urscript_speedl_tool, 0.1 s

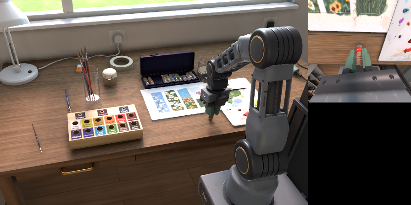R 243 747 930, 1 100 -1, 89 0 45, 16. Base. Camera 794, 2 61 79, 100 -3 0

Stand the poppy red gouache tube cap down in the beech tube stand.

speedl(in_tool([-0.001, 0.001, -0.060, 0.00, 0.00, 0.00]), a=5)
rq_move(254)
set_base([0.000, 0.000, 0.00])
